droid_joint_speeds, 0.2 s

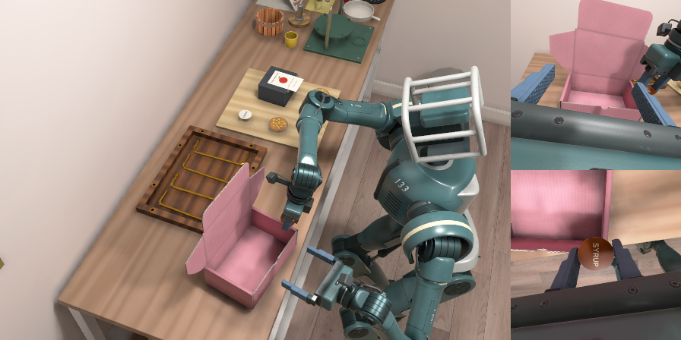R joints 111 -4 -86 75 -80 99 100, 432 95 149, 16 -6 -99, -33 -94 0, 46. L joints 12 40 34 132 -93 70 -13, 423 295 229, 80 -59 -7, -60 -80 -5, 110. Torso joints 286. Base. Camera 559 966 1436, -2 -63 -77, -100 3 0

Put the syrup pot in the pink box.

[0.00, -0.02, 0.00, -0.02, 0.00, 0.00, 0.00, 0.62, -0.01, -0.01, 0.01, -0.01, 0.01, 0.00, -0.02, 0.00, 0.000, 0.000, 0.017, -0.02]
